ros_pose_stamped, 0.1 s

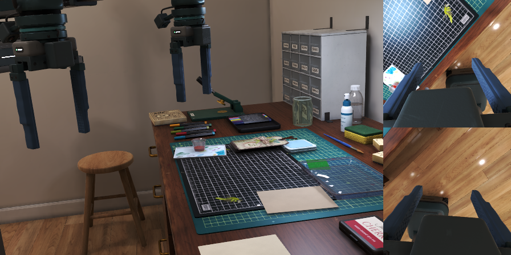R 793 -170 230, 0 0 -100, 0 -100 0, 80. L 794 170 230, 0 0 -100, 0 -100 0, 80. Camera 1335 -531 381, -60 76 -25, 79 60 -7
right_pose: {position: {x: 0.7934, y: -0.1697, z: 0.2303}, orientation: {x: 1.000, y: 0.000, z: -0.001, w: 0.000}}
right_gripper: {position: 0.0800}
left_pose: {position: {x: 0.7936, y: 0.1705, z: 0.2303}, orientation: {x: -1.000, y: 0.000, z: 0.001, w: 0.000}}
left_gripper: {position: 0.0800}

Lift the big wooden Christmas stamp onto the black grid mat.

right_pose: {position: {x: 0.7937, y: -0.1704, z: 0.2031}, orientation: {x: 1.000, y: 0.000, z: -0.001, w: 0.000}}
left_pose: {position: {x: 0.7939, y: 0.1697, z: 0.2031}, orientation: {x: -1.000, y: 0.000, z: 0.001, w: 0.000}}
